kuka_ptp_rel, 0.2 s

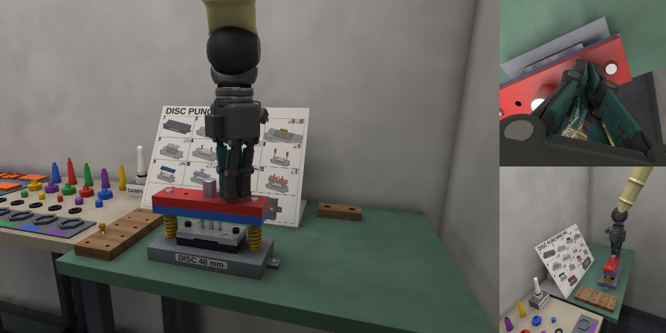R joints 151 12 -12 130 -12 -21 47, 541 -358 942, -1 1 -100, -78 -62 1, 3. Torso joints 634. Base. Camera 21 -428 1114, 97 8 -24, 8 -100 0

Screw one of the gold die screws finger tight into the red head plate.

PTP_REL {A1 -0.79, A2 -3.39, A3 -1.93, A4 0.08, A5 11.76, A6 0.52, A7 14.20}
GRIP(0.0)
